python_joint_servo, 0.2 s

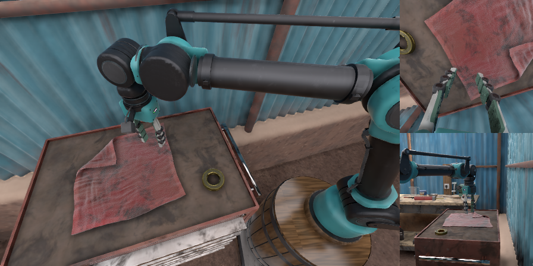R joints -75 28 92 0 90 96, 397 636 105, 0 -1 -100, 36 93 -1, 49. Camera 62 498 537, 63 -3 -78, -5 -100 0
arm.servo_j([-1.303, 0.480, 1.603, -0.004, 1.576, 1.673])
arm.gripper.move(0.049)

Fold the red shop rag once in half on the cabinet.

arm.servo_j([-1.332, 0.600, 1.555, -0.001, 1.568, 1.737])
arm.gripper.move(0.042)
